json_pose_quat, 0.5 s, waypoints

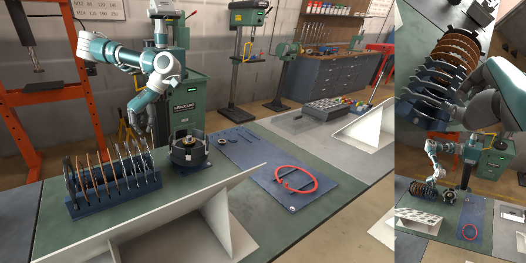R 590 -290 209, 0 0 -100, -1 -100 0, 3, tips 15 34 124, 16 60 125, 6 44 75, -10 40 66, -22 39 59. Base. Camera 1167 -427 524, -75 45 -49, 50 86 2
{"arm": {"position": [0.590, -0.290, 0.209], "rotation": [0.002, -1.000, 0.006, -0.002], "gripper": 0.003, "thumb": [0.015, 0.034, 0.124], "index": [0.016, 0.060, 0.125], "middle": [0.006, 0.044, 0.075], "ring": [-0.010, 0.040, 0.066], "little": [-0.022, 0.039, 0.059]}, "base": [0.000, 0.000, 0.000]}

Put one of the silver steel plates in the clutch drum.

{"arm": {"position": [0.588, -0.294, 0.160], "rotation": [0.001, -1.000, 0.005, -0.002], "index": [0.015, 0.060, 0.125], "little": [-0.021, 0.039, 0.059]}}
